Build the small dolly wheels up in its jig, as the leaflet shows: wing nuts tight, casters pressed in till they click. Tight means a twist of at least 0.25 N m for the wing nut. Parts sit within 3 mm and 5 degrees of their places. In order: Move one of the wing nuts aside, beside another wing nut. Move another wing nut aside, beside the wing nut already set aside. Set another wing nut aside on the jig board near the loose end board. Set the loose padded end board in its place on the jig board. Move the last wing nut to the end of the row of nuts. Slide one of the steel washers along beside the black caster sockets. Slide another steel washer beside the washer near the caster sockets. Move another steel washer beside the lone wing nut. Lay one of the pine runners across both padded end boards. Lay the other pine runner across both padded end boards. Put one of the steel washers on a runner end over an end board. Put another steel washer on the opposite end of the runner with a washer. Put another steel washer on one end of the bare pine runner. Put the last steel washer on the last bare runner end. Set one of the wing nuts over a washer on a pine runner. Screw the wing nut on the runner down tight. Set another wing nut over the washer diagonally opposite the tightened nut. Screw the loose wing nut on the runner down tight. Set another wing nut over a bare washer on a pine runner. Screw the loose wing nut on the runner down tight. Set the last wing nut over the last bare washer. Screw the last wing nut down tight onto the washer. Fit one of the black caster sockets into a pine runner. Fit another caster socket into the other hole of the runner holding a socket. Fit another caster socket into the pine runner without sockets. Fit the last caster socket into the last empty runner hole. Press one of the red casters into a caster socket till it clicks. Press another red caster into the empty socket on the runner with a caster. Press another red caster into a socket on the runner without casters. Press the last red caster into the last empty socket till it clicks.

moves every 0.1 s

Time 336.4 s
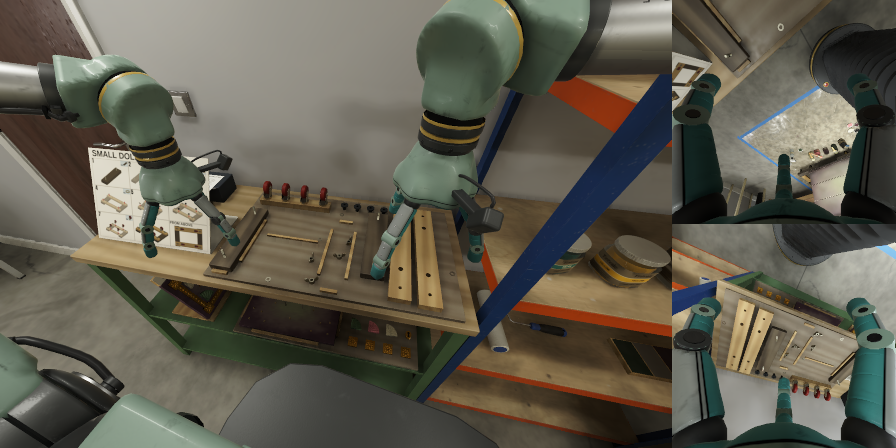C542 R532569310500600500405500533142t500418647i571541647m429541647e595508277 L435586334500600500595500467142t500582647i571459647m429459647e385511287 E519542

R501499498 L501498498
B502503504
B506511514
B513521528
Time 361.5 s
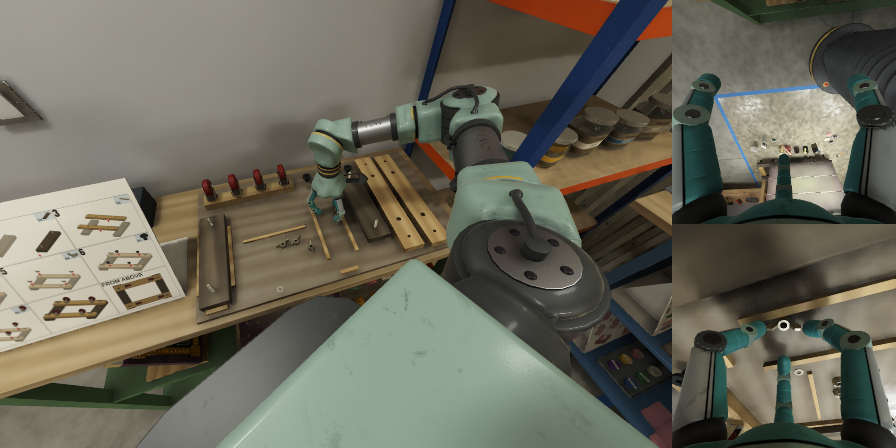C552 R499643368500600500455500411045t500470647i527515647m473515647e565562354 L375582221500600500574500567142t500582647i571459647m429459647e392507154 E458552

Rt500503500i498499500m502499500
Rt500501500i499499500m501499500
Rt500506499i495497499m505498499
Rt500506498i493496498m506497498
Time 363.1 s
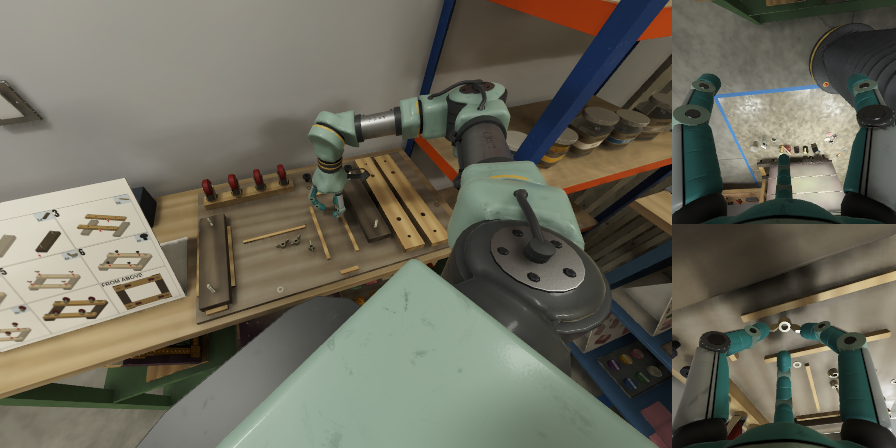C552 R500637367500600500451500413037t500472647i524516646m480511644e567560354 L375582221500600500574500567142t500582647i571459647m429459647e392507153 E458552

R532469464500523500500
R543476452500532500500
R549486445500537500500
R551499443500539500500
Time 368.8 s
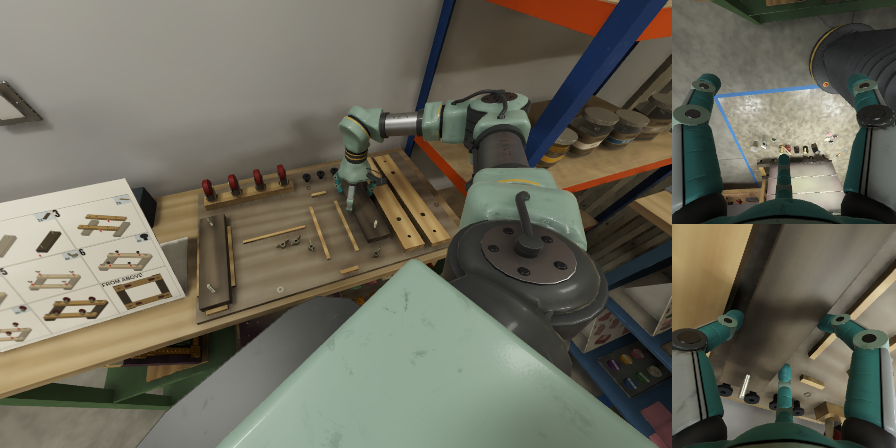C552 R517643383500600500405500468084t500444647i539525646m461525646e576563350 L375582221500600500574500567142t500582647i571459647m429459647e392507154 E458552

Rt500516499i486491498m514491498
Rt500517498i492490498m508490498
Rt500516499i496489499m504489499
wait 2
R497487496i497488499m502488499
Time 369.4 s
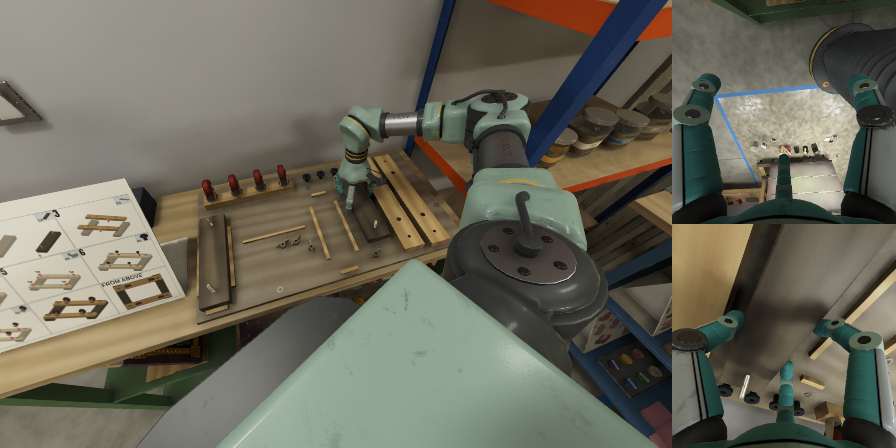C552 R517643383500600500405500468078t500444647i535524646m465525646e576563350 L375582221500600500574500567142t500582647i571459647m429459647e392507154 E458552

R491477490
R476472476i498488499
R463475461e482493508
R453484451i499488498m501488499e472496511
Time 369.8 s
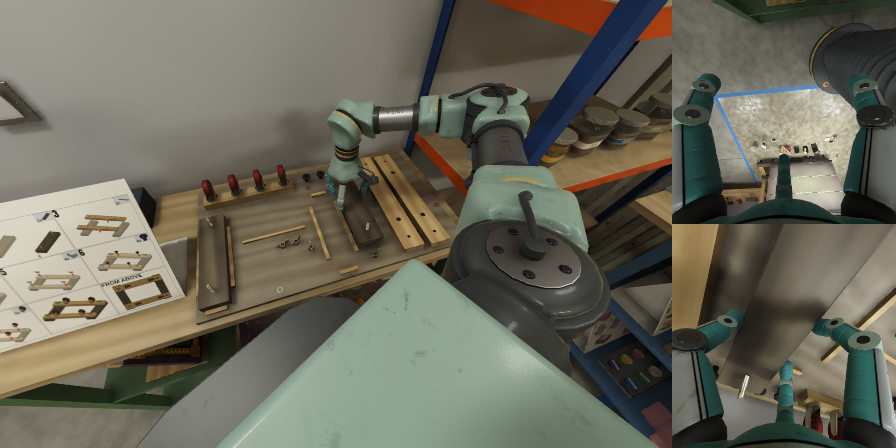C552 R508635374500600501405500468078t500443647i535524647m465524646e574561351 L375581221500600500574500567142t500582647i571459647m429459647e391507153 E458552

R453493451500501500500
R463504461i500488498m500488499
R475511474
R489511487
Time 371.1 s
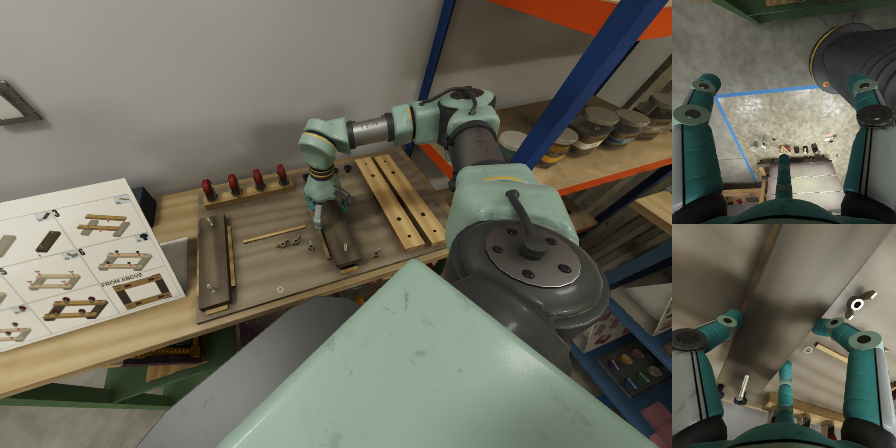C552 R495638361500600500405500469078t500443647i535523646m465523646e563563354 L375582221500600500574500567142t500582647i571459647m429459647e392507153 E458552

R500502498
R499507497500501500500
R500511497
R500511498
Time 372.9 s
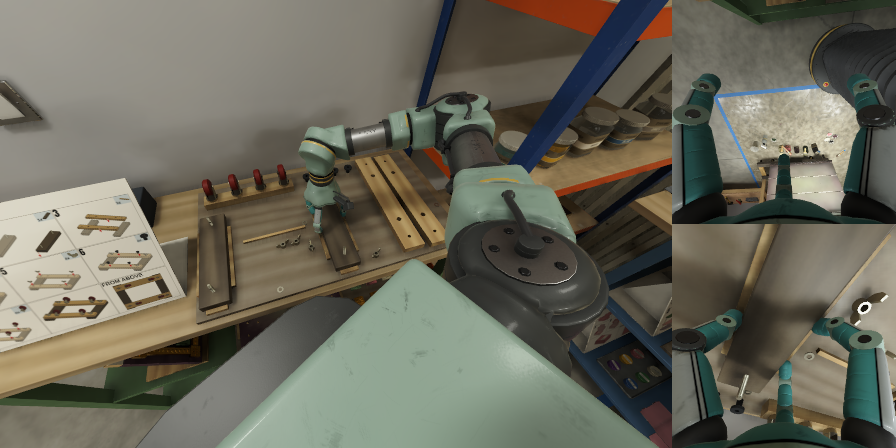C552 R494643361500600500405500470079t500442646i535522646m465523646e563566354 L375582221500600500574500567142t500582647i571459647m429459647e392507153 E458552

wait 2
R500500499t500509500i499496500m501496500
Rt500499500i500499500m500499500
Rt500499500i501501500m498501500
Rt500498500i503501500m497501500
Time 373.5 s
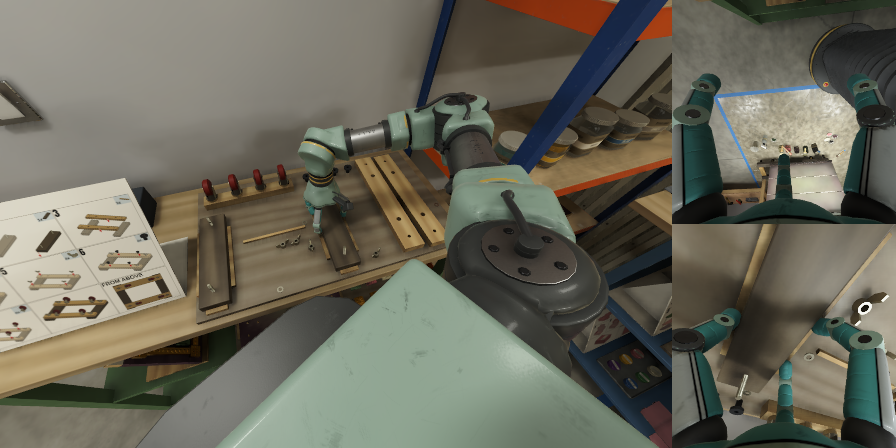C552 R494643361500600500405500470081t500440646i535523646m465523646e562566355 L375582221500600500574500567142t500582647i571459647m429459647e392507154 E458552

Rt500497500i504502500m496502500
Rt500493500i512506500m488506500
Rt500490500i517508501m478510500
R501499500t500496500m477510499
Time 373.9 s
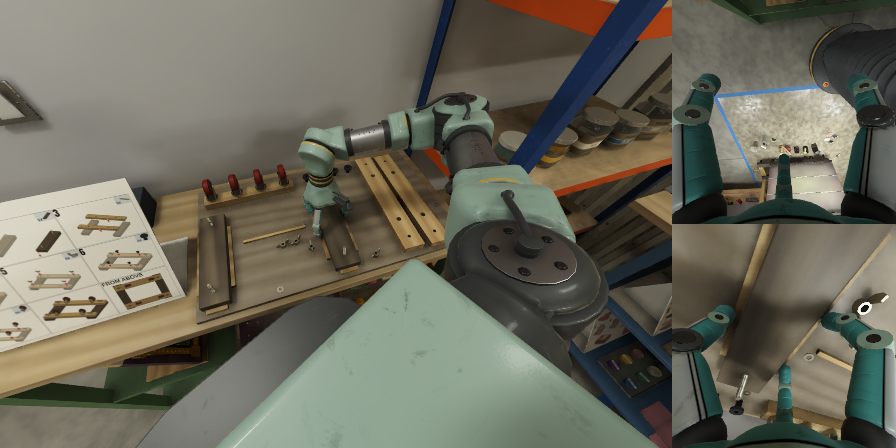C552 R494643361500600500405500470107t500431646i549530647m450530647e562566355 L375582221500600500574500567142t500582647i571459647m429459647e392507154 E458552

Rt500502500m481508498
Rt500506500m495502499
R501494499500499501500m504498501
R501486497500498501500t500503500m507497501
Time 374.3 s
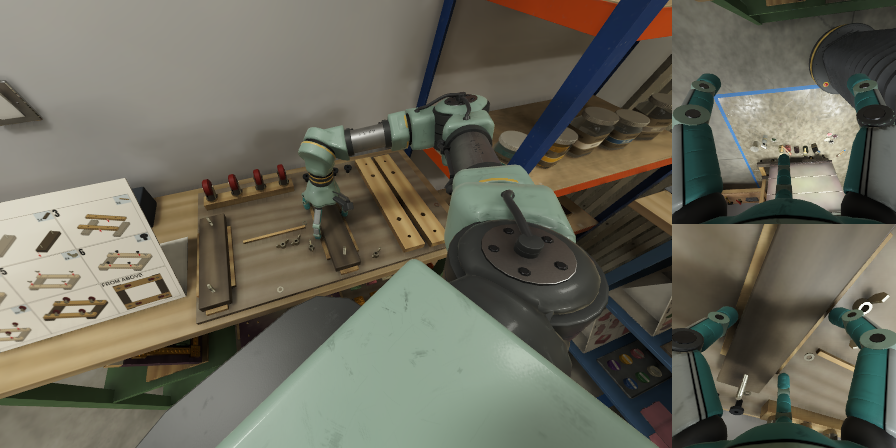C552 R494642361500600500405500469113t500436646i554532647m442533646e562566354 L375582221500600500574500567142t500582647i571459647m429459647e392507154 E458552

R499480491500491501500t500512500i494496500m509495501
R495479481500479500500t500511500i491494499m512494500
R491483471500465500500i491494500m511494500
R487487462501455499500t500504500i490494500m511494500
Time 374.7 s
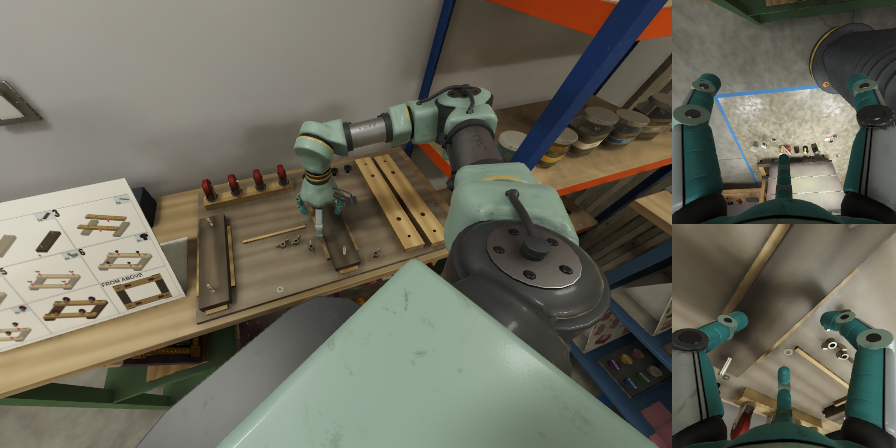C552 R492636354499600500417499444090t500447646i546526647m454527646e562563355 L375582221500600500574500567142t500582647i571459647m429459647e392507154 E458552

R487492460501452500500t500503500i489494500m511494500e478490505
R488495461500453500500t500505500i490494500m511494500e479491505
R491496467500460500500t500506500i490494500m510494500
R493497474500469500500t500511500i490494500m510494500
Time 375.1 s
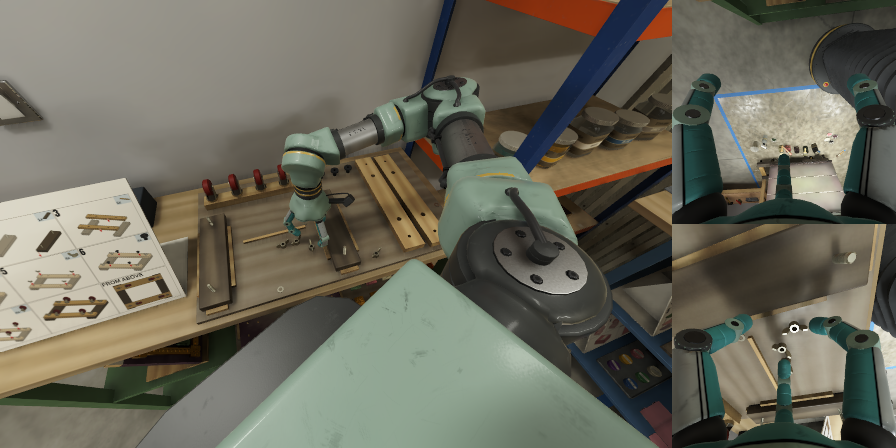C552 R488634341500600500458500409067t500453646i534519647m466520646e556560357 L375582221500600500574500567142t500582647i571459647m429459647e392507154 E458552

R496498483500481500500t500512500i490494500m510494500
Rt500512500i489494500m510494500
R500499497500497500500t500512500i489494500m510494500
Rt500512500i495497500m508495500
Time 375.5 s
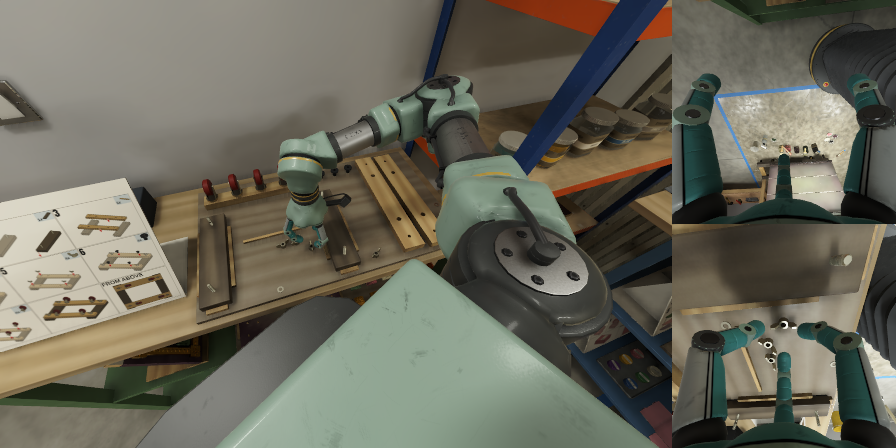C552 R487634338500600500470500405038t500469647i521512647m478513647e553559357 L375582221500600500574500567142t500582647i571459647m429459647e392507154 E458552

Rt500512500i496497500m504497500
Rt500501499i497498499m502499499
Rt500503498i491495497m507496497
Rt500501500i498499500m501499500
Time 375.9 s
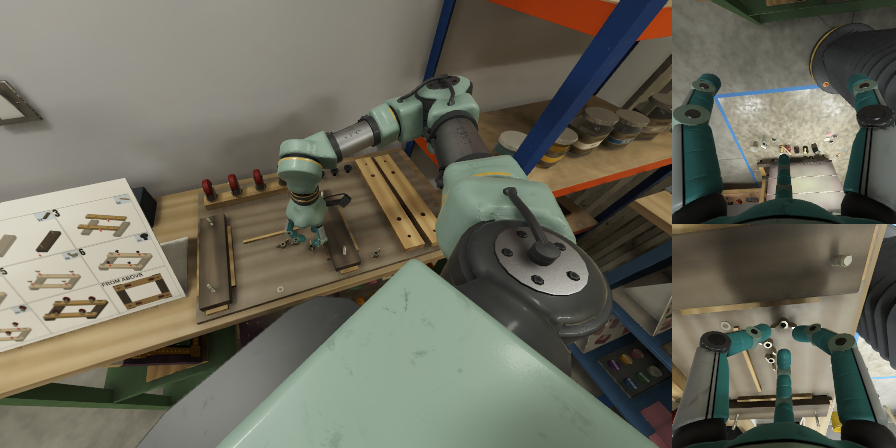C552 R487634338500600501470500405028t500475646i517510646m482510646e553559357 L375582221500600500574500567142t500582647i571459647m429459647e392507154 E458552

Rt500507499i495497498m505497498
Rt500509498i493496496m508496497
Rt500501501i503502501m498501501
Rt500499501i501501501m500500501
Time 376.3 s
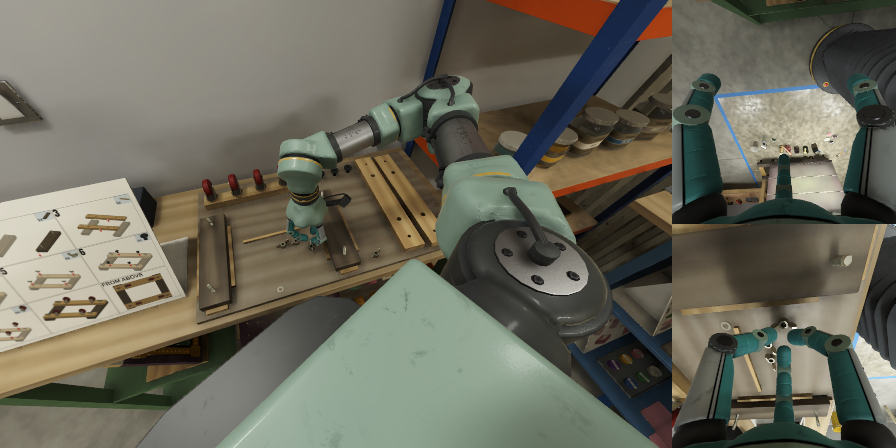C552 R487634338500600501470500405017t500481645i513508644m486508644e553559357 L375582221500600500574500567142t500582647i571459647m429459647e392507154 E458552

Rt500497502i507504503m494503503
hold
Rm497502501
hold
hold
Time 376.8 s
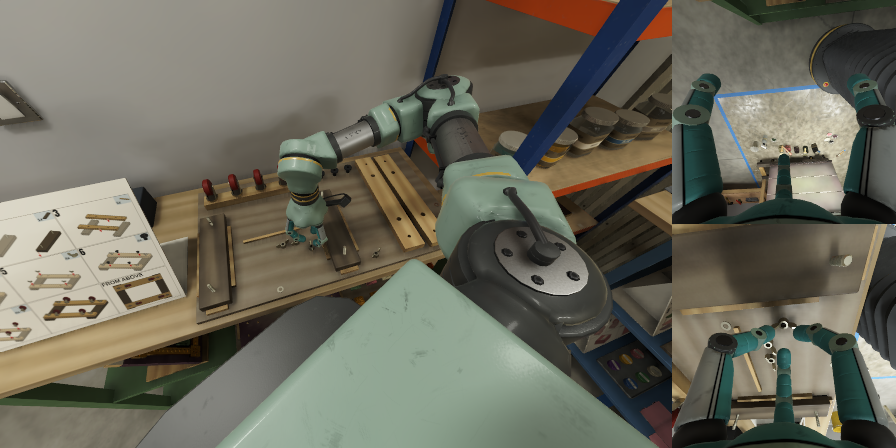C552 R487634338500600500470500405026t500479647i518510646m482510646e553559357 L375582221500600500574500567142t500582647i571459647m429459647e392507154 E458552

R501506500500497500500
R500515500500495500500
R500523500500495500500
R500526500500497500500
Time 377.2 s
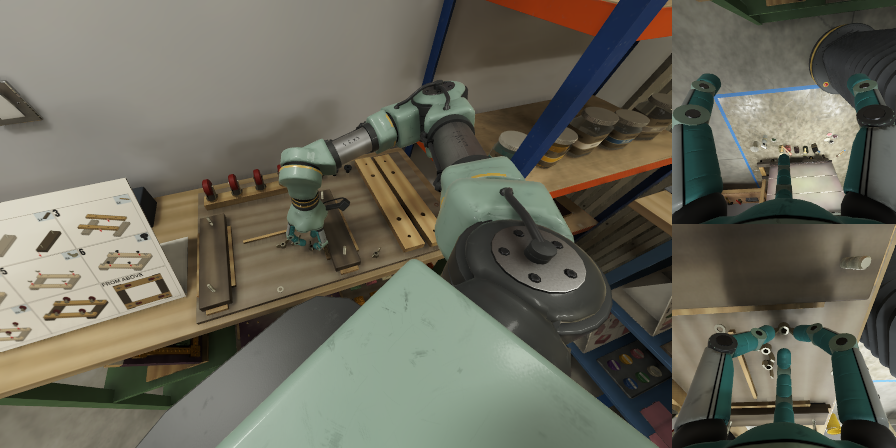C552 R486640339500600500474500403026t500479647i518511646m482511646e552562357 L375582221500600500574500567142t500582647i571459647m429459647e392507154 E458552

R501522499
R501516499
hold
hold
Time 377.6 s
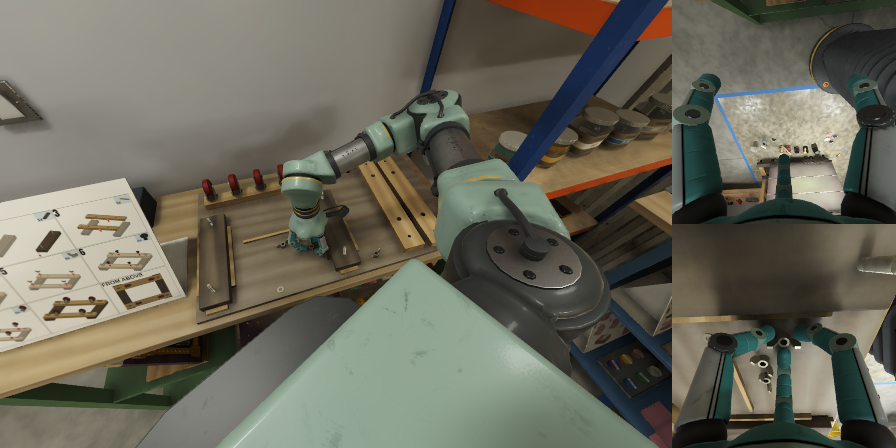C552 R487645338500600500475500403026t500479647i518511646m482511646e551565357 L375582221500600500574500567142t500582647i571459647m429459647e392507154 E458552

hold
R501499499t500504500i497498500m503498500
Rt500505500i496498500m504498500
Rt500505500i496498500m504498500
Rt500505500i496498500m504497500
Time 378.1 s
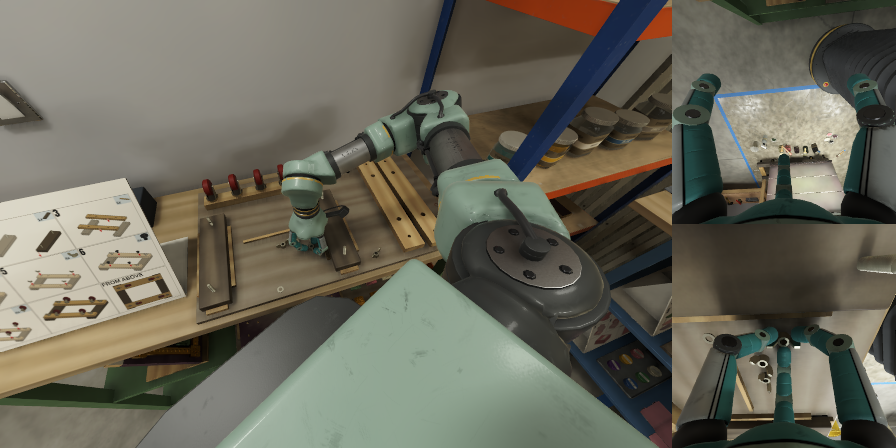C552 R486645338500600500475500403018t500484647i515509646m485509647e551565357 L375582221500600500574500567142t500582647i571459647m429459647e392507154 E458552

Rt500505500i496498500m504497500
Rt500505500i496497500m505497500
Rt500499500i496497500m500500499
Ri497499500m500500499
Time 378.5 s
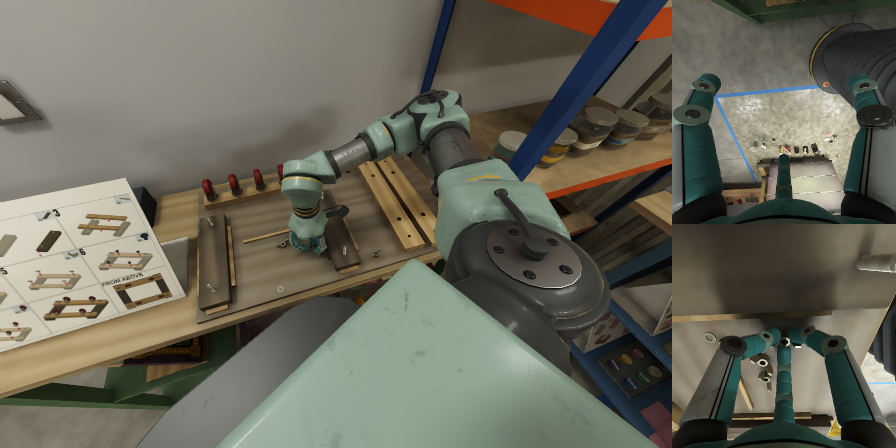C552 R486645338500600500475500403013t500487647i513507647m486508648e551565357 L375582221500600500574500567142t500582647i571459647m429459647e392507154 E458552

Rt500505498i495498498m506496497
Rt500508497i494497496m509495496
hold
hold
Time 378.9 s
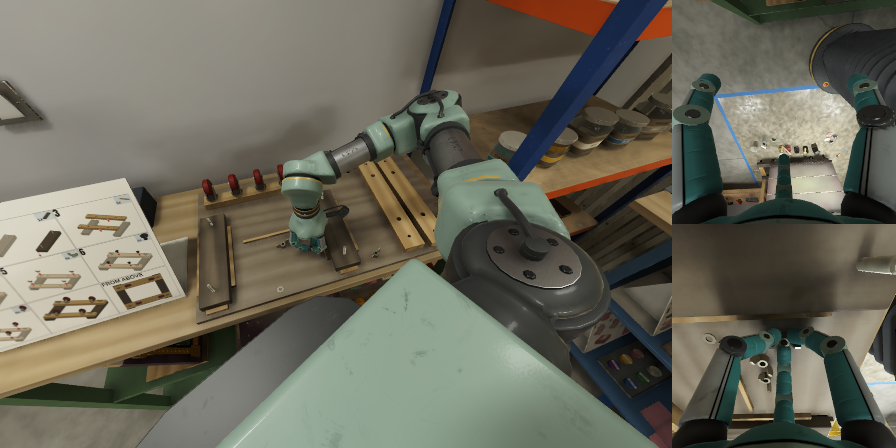C552 R486645338500600500475500403012t500488647i511506646m486508647e551565357 L375582221500600500574500567142t500582647i571459647m429459647e392507154 E458552

Rt500505498
R501496500
R501494500
R501494500
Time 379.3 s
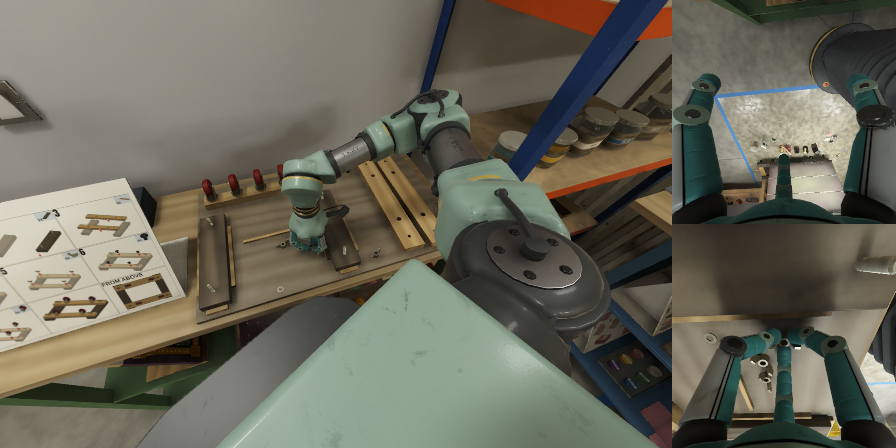C552 R487645338500600500475500403012t500487647i511506646m486508647e551565357 L375582221500600500574500567142t500582647i571459647m429459647e392507154 E458552

hold
R501498499
hold
hold
R496488499i495498498
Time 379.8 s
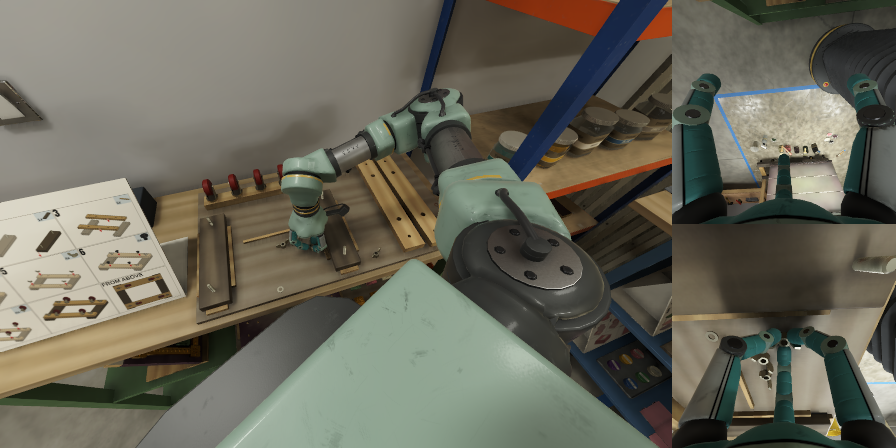C552 R487644338500600500475500403012t500487647i511506646m486508647e552565357 L375582221500600500574500567142t500582647i571459647m429459647e392507154 E458552

R489478499
R470474498
R451479496
R435487495
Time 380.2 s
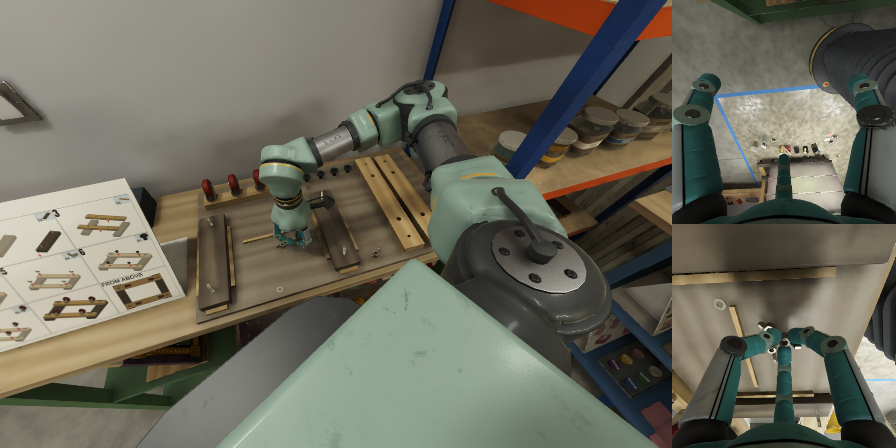C552 R475636338500600500475500403012t500488647i512507647m487508647e543562358 L375581221500600500574500567142t500582647i571459647m429459647e392507154 E458552

R431495495
R443508495e443506493
R461519496
R481525498
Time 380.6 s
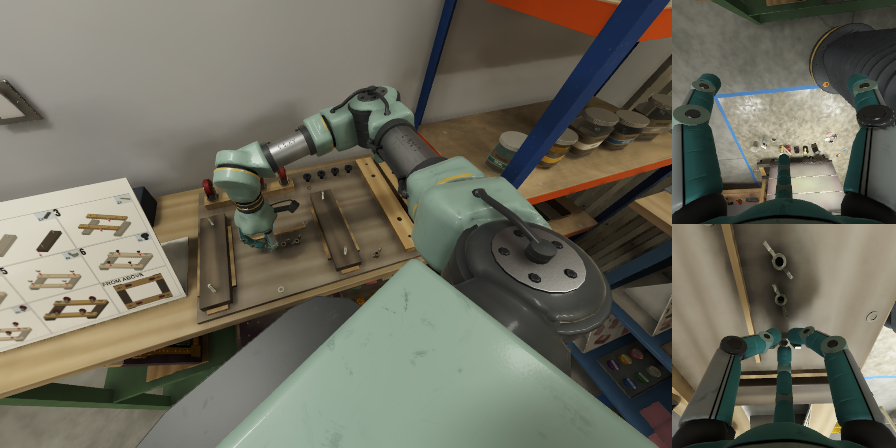C552 R456640336501600500475500403012t500488647i512507647m487508647e523563356 L375582221500600500574500567142t500582647i571459647m429459647e393507154 E458552

R493522499
R500514500
R502506500
hold
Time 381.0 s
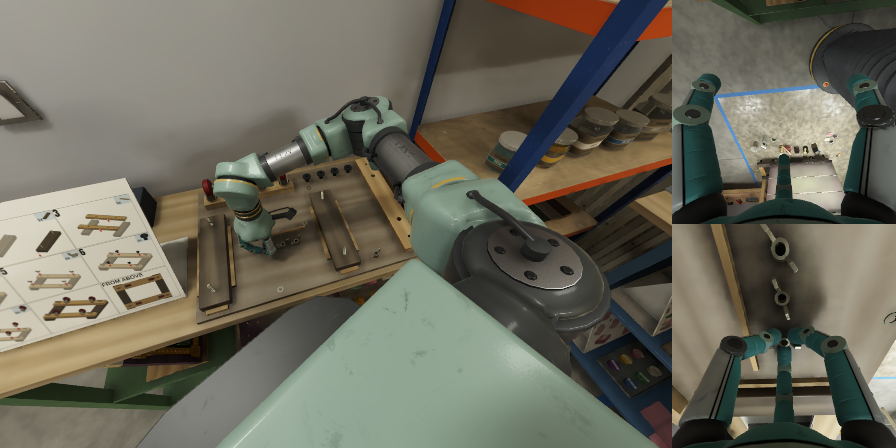C552 R455645336500600500475500403012t500488647i512507647m487508647e520567355 L375582220500600500574500567142t500582647i571459647m429459647e392507153 E458552

hold
hold
Rt500504498i496499498m506497497
Rt500501499i499500499m502499499
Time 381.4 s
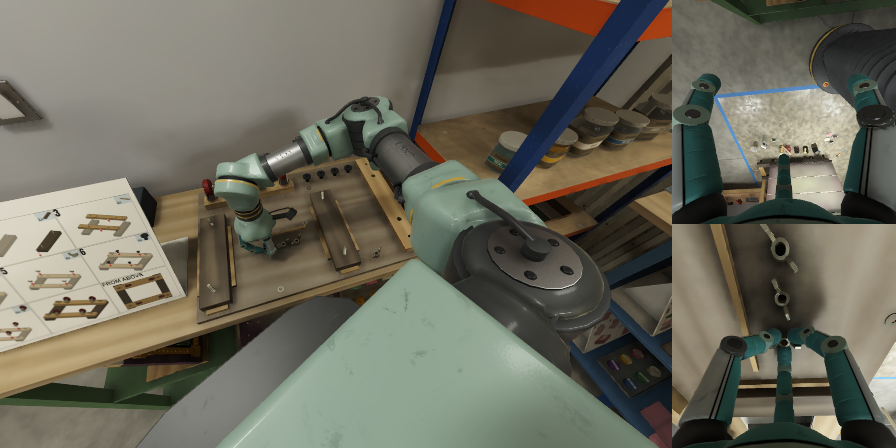C552 R455645336500600500475500403012t500488647i512507647m487509647e521567355 L375582221500600500574500567142t500582647i571459647m429459647e392507154 E458552

Rt500499500i501500500m499500500
Rt500498500i502501500m498501500
Rt500497500i503502500m497501500
Rt500496500i504502500m496502500
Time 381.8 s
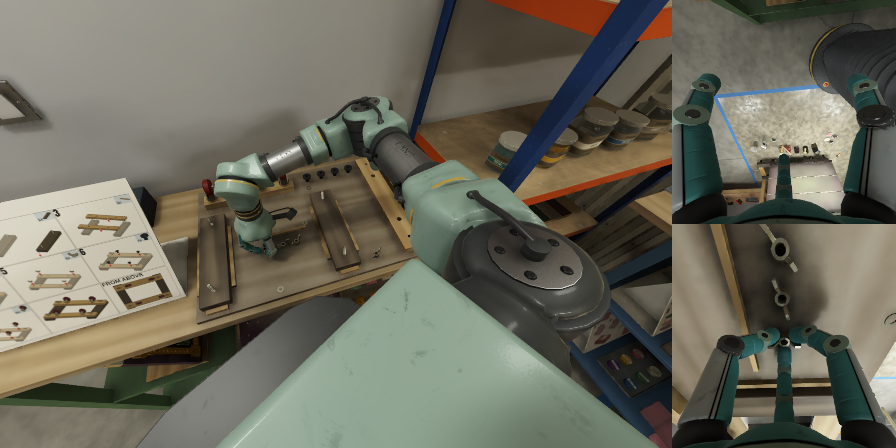C552 R455645336500600500475500403017t500485647i514508646m484510647e521567355 L375582221500600500574500567142t500582647i571459647m429459647e392507154 E458552

Rt500493500i505503500m496502500
Rm498501500
hold
Rt500499500
R501497500m500499500
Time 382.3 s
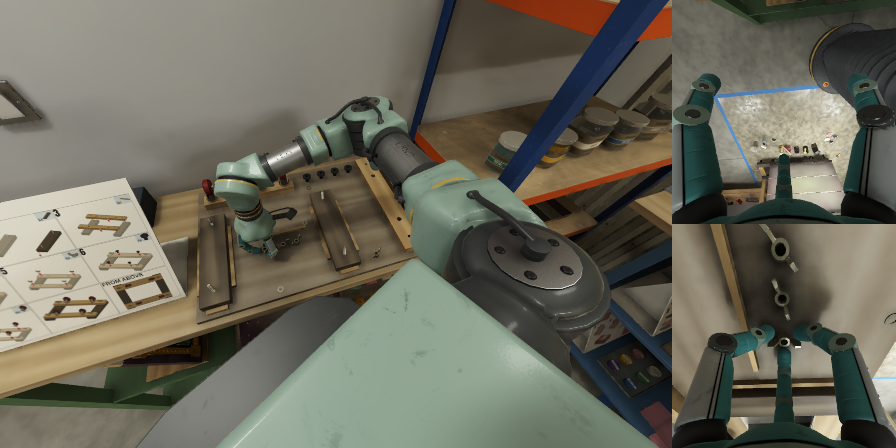C552 R455645337500600500475500403027t500479647i518510647m481511647e521567355 L375582221500600500574500567142t500582647i571459647m429459647e392507154 E458552

R501487501
R503475504t500505500i496498500m504497500
R508467516500502500500t500504499i497498499m504498498
R515466530500504500500t500505498i494497498m507496497
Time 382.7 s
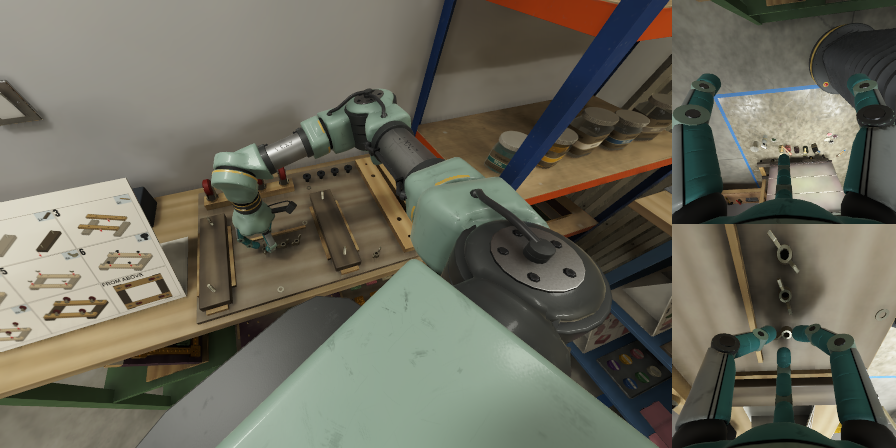C552 R455640337500600500475500403023t500481647i517510647m483510647e522563356 L375582220500600500574500567142t500582647i571459647m429459647e392507153 E458552

R522476549500507500500t500501499i499500499m502499499
R528488562499509500500t500504499i496498499m504498499
R531498570499510500500i497498499m503498499
R532503572500510500500t500499501i500500501m499501501
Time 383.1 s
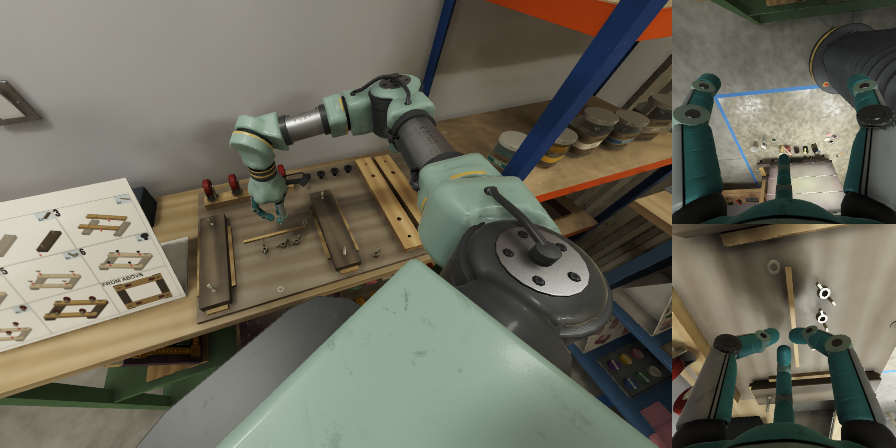C552 R464633358500600500465500406012t500486645i512507645m488507645e533559358 L375582221500600500574500567142t500582647i571459647m429459647e392507154 E458552

R531504571501510500500t500500501i499500500m501500500
R531504570501510500500t500498501i502501502m497502502
R530502568501510500500
R528502563500509500500m498501501
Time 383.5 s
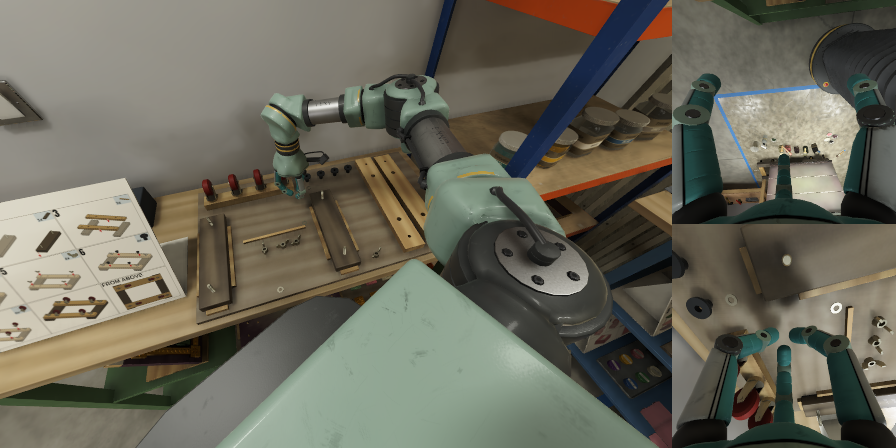C552 R474635383500600500454500411015t500484646i514508646m487508646e539560358 L375582220500600500574500567142t500582647i571459647m429459647e392507153 E458552

R523501550501507500500t500499500
R517501536501505500500
R509499520501503500500
R504499508
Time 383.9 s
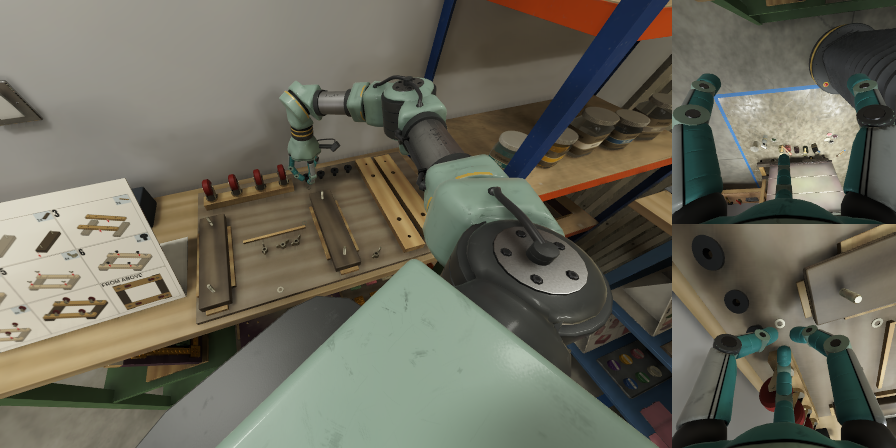C552 R481635398500600500448500415017t500484646i514508647m486508646e537560358 L375582220500600500574500567142t500582647i571459647m429459647e392507153 E458552

hold
hold
hold
hold
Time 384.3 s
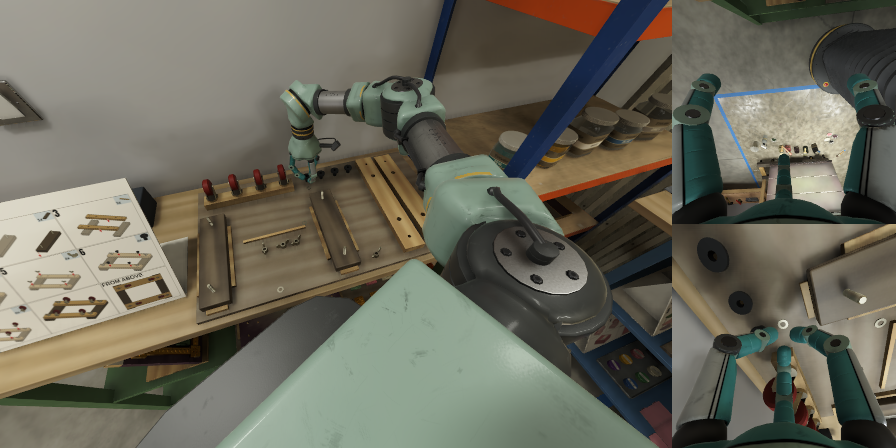C552 R481635398500600500447500415017t500483646i514508647m486508646e537560358 L375582220500600500574500567142t500582647i571459647m429459647e392507153 E458552

R501510500
R501521501
R501527501
R501524501
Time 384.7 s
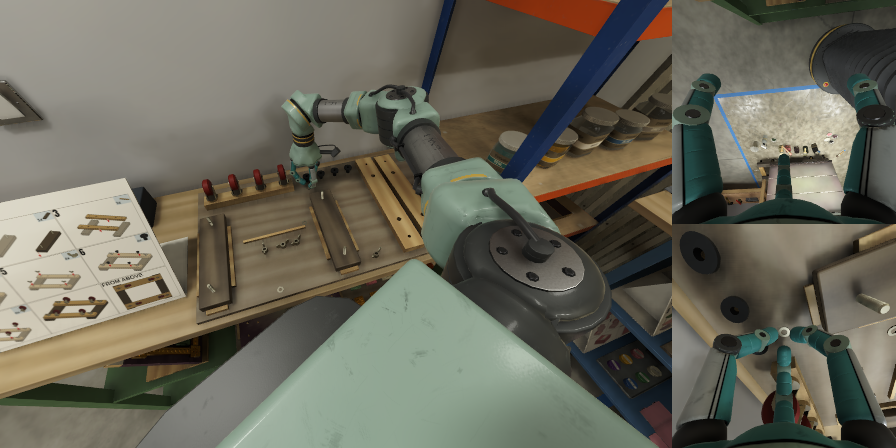C552 R481642399500600500447500415017t500483646i514508647m486508646e536564357 L375582220500600500574500567142t500582647i571459647m429459647e392507153 E458552

R501515499
hold
hold
Rt500504500i496498500m503498500
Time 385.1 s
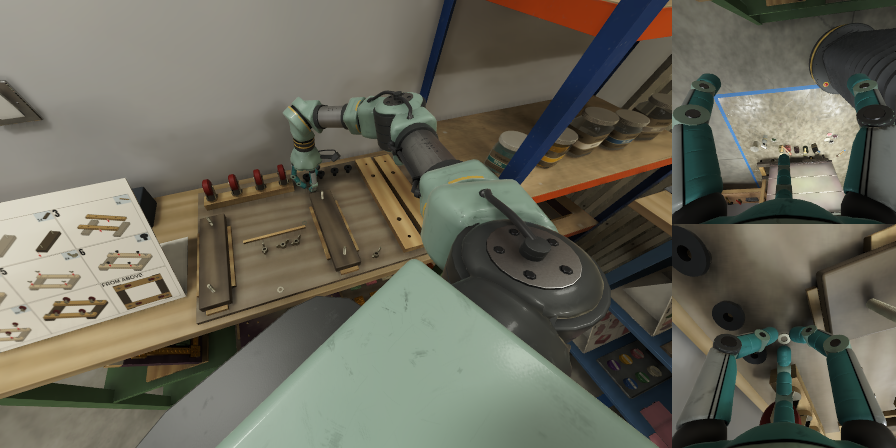C552 R481645399500600500447500415016t500484646i514508647m486508646e535566357 L375582220500600500574500567142t500582647i571459647m429459647e392507153 E458552

Ri495498500m504498500
Rt500505500i495498500m504497500
Rt500505500i494497499m504497500
Rt500504500i495497500m504497500
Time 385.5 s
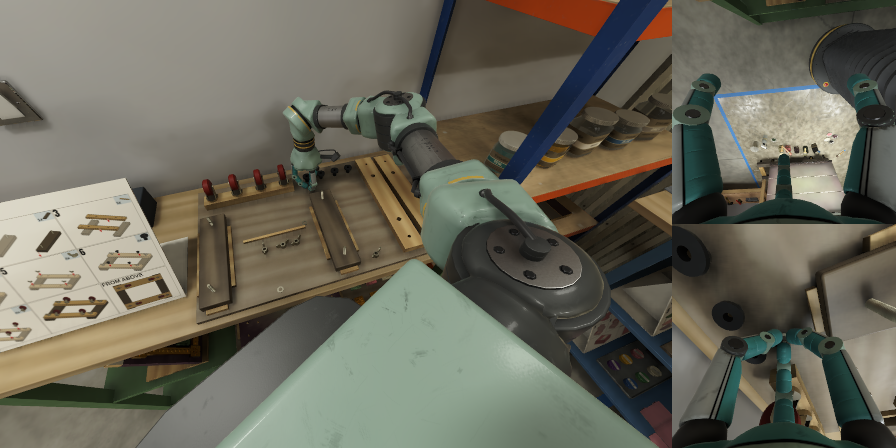C552 R481645399500600500447500415005t500490646i509505647m490505647e535566357 L375582221500600500574500567142t500582647i571459647m429459647e392507154 E458552

Rt500505500i495497500m505498500
Rt500505500i495497500m505498500
Rt500503500i497499499m501499499
Rt500502498i494497496m505497496
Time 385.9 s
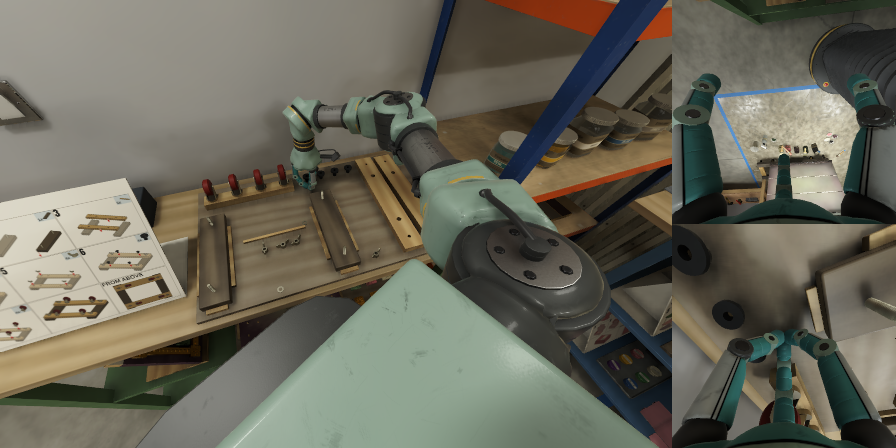C552 R481645399500600500447500415000t500493647i507504648m492505648e535566357 L375582221500600500574500567142t500582647i571459647m429459647e392507154 E458552

Rt500503497i493496495m506496495
hold
hold
hold
R504500500
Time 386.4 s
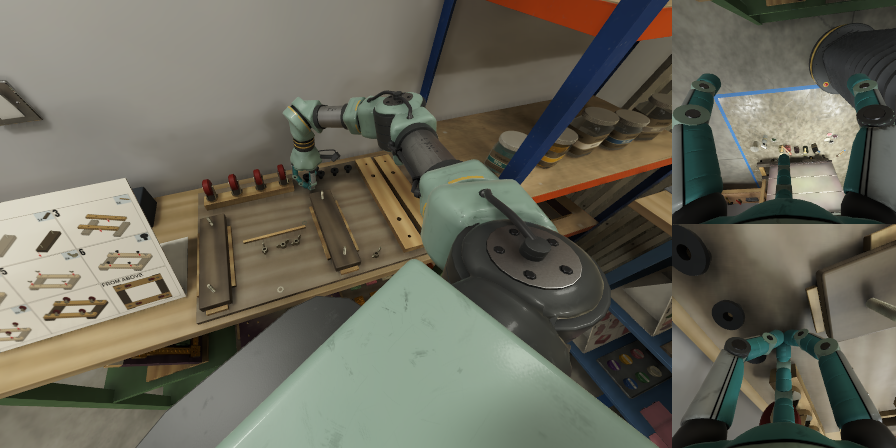C552 R481645399500600500447500415001t500491647i507504647m492504647e535566357 L375582221500600500574500567142t500582647i571459647m429459647e392507153 E458552

R508500500
R510500500
R512500500
R514500500
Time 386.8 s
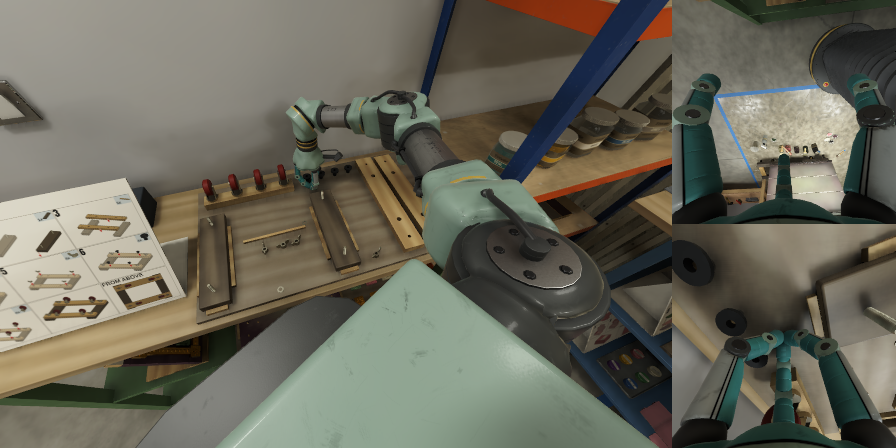C552 R483645399500600500447500415001t500491647i506504647m492504647e537566357 L375582220500600500574500567142t500582647i571459647m429459647e392507153 E458552

R517500500
R520500501
R524500502
R526500503
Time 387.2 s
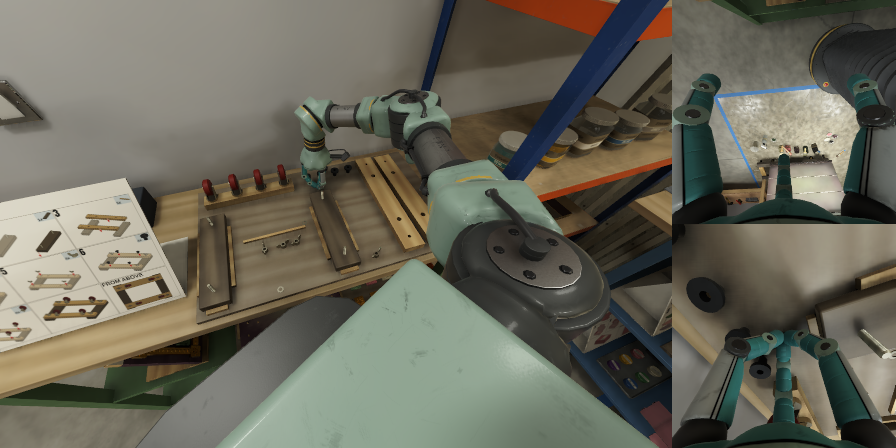C552 R488645399500600500447500415001t500491647i506504647m492504647e543566357 L375582221500600500574500567142t500582647i571459647m429459647e392507153 E458552

R527500503
R528500504
R528500505
R521500504
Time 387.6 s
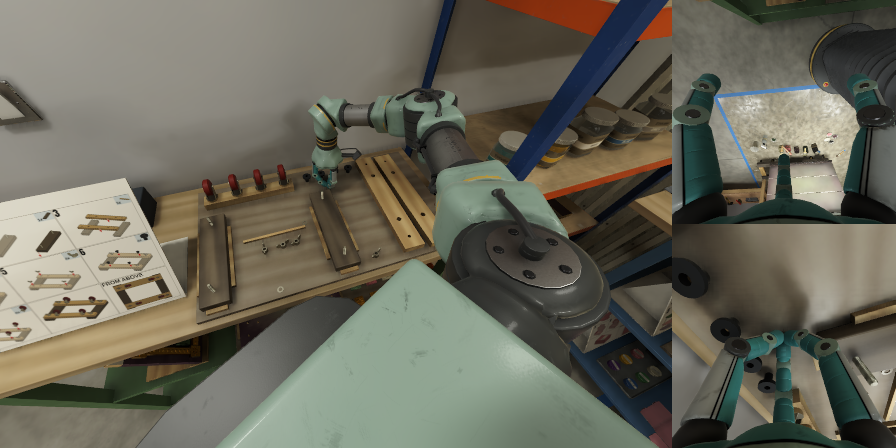C552 R498645401500600500447500415001t500491646i506504647m492504647e550565357 L375582221500600500574500567142t500582647i571459647m429459647e392507153 E458552

hold
hold
R502500499
hold
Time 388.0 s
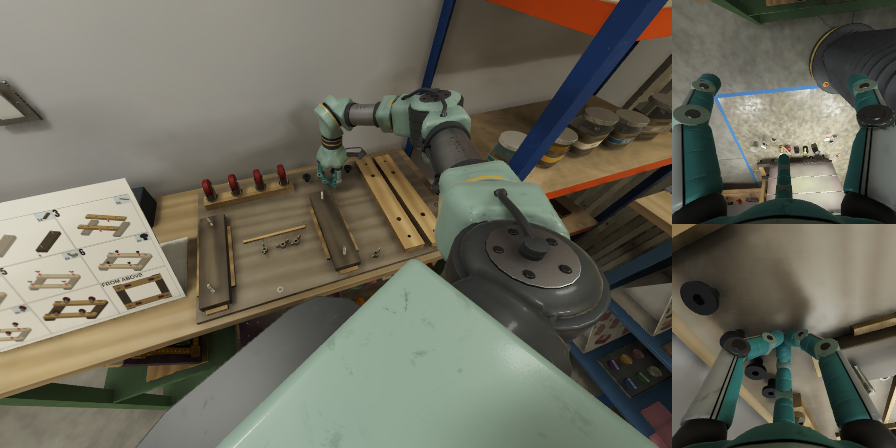C552 R501645402500600500447500415001t500491647i506504647m492504647e551565357 L375582221500600500574500567142t500582647i571459647m429459647e392507154 E458552

R504500499
R512500499
R520500499
R519500499
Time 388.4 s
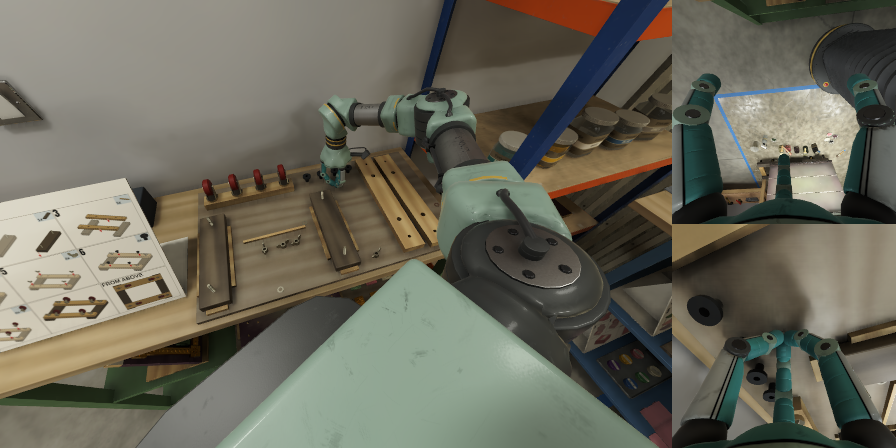C552 R503645401500600500447500415001t500491647i506504647m492504647e554565356 L375582221500600500574500567142t500582647i571459647m429459647e392507153 E458552

R512498499m507497497
R505489499t500502499i497498498m504498498
R501479499t500496499i503502499m498502499
R500472499t500493500i507504500m494504500
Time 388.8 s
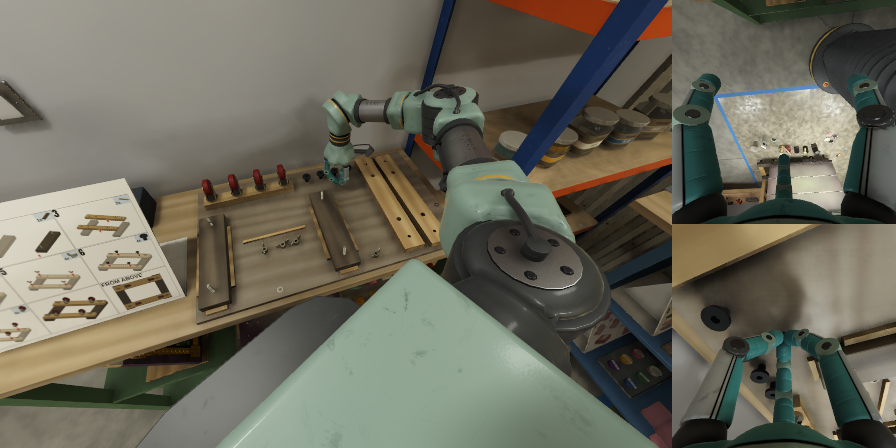C552 R506641401500600500447500415003t500490646i507504646m492505646e557563356 L375582221500600500574500567142t500582647i571459647m429459647e392507153 E458552

R500472499t500493500i507504500
R501481498m495503501
R501490498
hold
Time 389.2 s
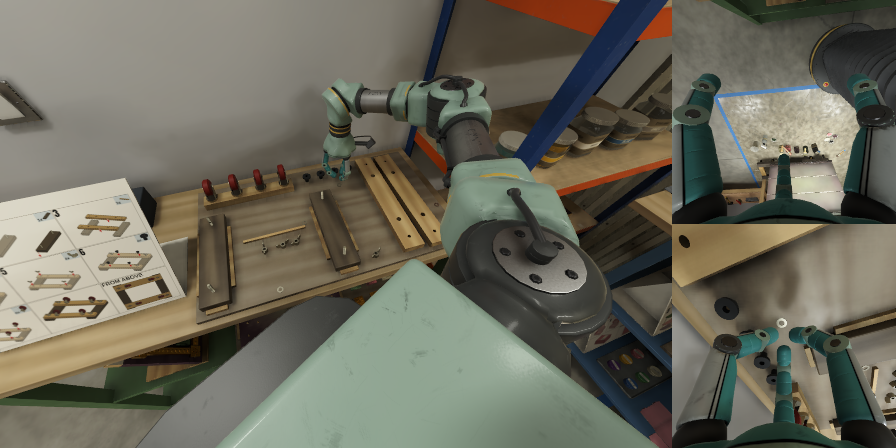C552 R506636401500600500447500415016t500484646i514508646m486508647e558560356 L375582221500600500574500567142t500582647i571459647m429459647e392507153 E458552

hold
hold
R498489496500499500500
R495480491500498500500
R487473478500495500500
